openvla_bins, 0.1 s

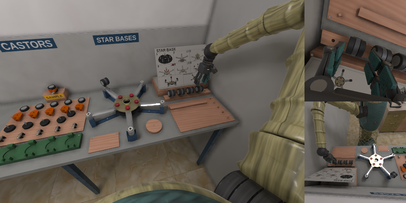R 360 -146 915, -1 72 70, -96 20 -21, 56. Base. Head -24 42. Camera 625, 0 -75 -66

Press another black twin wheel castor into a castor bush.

128 128 128 128 128 128 128 128 128 128 128 128
